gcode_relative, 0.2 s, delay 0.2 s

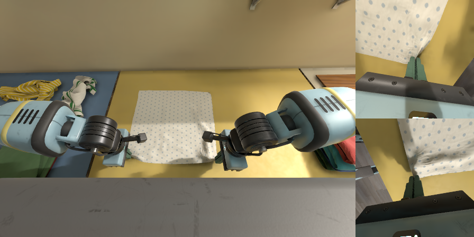R 318 -146 37, -3 14 -99, 100 -1 -3, 2. L 341 189 13, 5 0 -100, -100 1 -5, 3. Base. Head 0 58. Camera 190 0 516, 53 0 -85, 0 -100 0

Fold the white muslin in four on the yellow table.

T1 G91 G1 X0.8 Y-0.1 Z5.1 A0.0 B0.0 C0.0 S0.0
T2 G91 G1 X0.6 Y-0.1 Z6.0 A0.0 B0.0 C0.0 S5.8
